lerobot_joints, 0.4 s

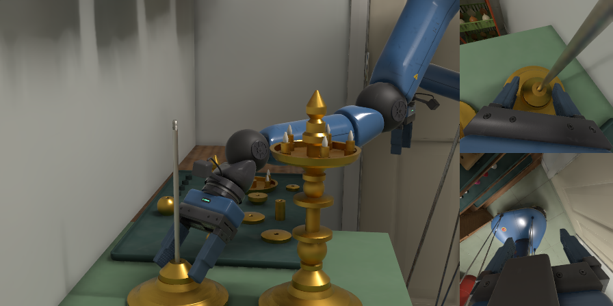R joints 0 -26 132 0 -106 0, 273 -215 842, 0 0 -100, 0 -100 0, 94. L joints 63 25 63 -14 -44 -159, 343 821 840, 16 70 -70, 98 -21 1, 67. Torso joints 693. Base. Camera -180 1589 1230, 48 -85 -22, -87 -49 0
{"right_j1.pos": -0.1, "right_j2.pos": -25.7, "right_j3.pos": 131.7, "right_j4.pos": 0.0, "right_j5.pos": -106.1, "right_j6.pos": 0.1, "right_grip.pos": 100, "left_j1.pos": 63.3, "left_j2.pos": 25.2, "left_j3.pos": 62.9, "left_j4.pos": -14.2, "left_j5.pos": -44.3, "left_j6.pos": -159.0, "left_grip.pos": 71, "t1.pos": 692.9, "forward.pos": 0.0, "left.pos": 0.0, "turn_left.pos": 0.0}

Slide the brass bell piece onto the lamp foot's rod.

{"right_j1.pos": -0.1, "right_j2.pos": -25.9, "right_j3.pos": 131.9, "right_j4.pos": 0.0, "right_j5.pos": -106.0, "right_j6.pos": 0.1, "right_grip.pos": 100, "left_j1.pos": 63.6, "left_j2.pos": 25.0, "left_j3.pos": 63.4, "left_j4.pos": -14.5, "left_j5.pos": -45.2, "left_j6.pos": -159.0, "left_grip.pos": 76, "t1.pos": 692.9, "forward.pos": -0.5, "left.pos": 0.1, "turn_left.pos": 0.0}
